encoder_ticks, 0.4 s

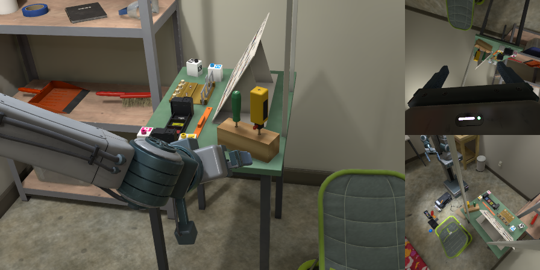R joints 76 -12 8 135 75 45 49, 349 -294 392, 80 -20 -57, -3 93 -36, 110. Torso joints 549. Base. Camera -249 -414 856, 82 18 -54, 18 -98 -6
2910,1915,2144,3584,2897,2559,2607,110,549,0,0,2048

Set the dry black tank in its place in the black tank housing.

2930,2087,2197,3472,2717,2532,2312,110,550,0,0,2048
